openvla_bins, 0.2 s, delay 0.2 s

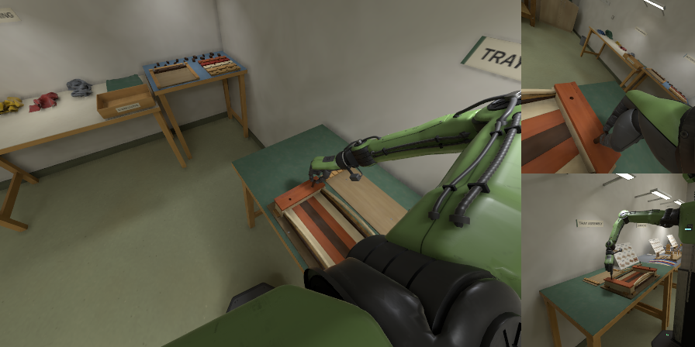R 222 26 713, -4 62 78, -87 -40 28, 0, tips 15 35 124, 17 56 126, 6 43 66, -10 38 58. Base. Head -23 52. Camera 694, 0 -62 -78

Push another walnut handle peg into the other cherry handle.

128 128 128 128 128 128 0 128 128 128 128 128 128 128 128 128 128 128 128 128 128 128 128 128
